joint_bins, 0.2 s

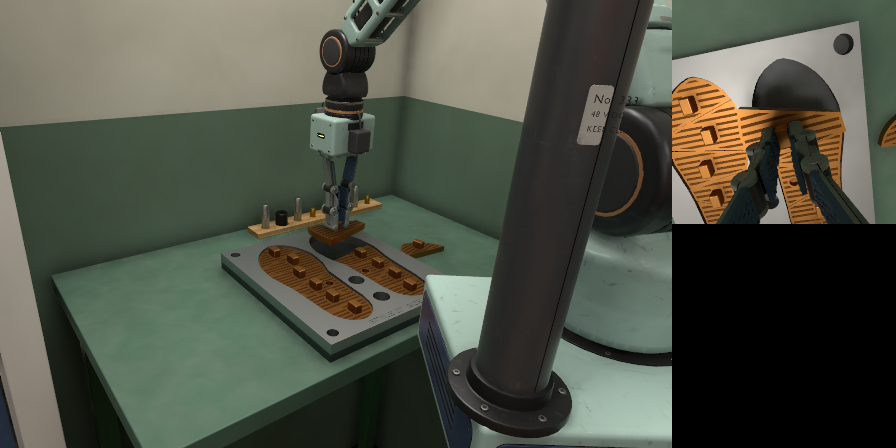R joints -17 35 18 103 -14 45 0, 454 250 944, 0 0 -100, 67 -75 0, 12. Torso joints 398. Base. Camera -376 280 1284, 92 -3 -39, -1 -100 5

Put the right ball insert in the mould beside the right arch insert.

127 133 123 128 127 122 136 0 128 128 128 128
